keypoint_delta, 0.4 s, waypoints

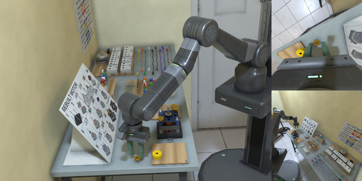R -68 788 947, 0 100 1, -91 0 41, 32. Base. Camera 826, -4 47 88, 100 9 0

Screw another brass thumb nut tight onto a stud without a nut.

R501521501498500500498499500 B500500500
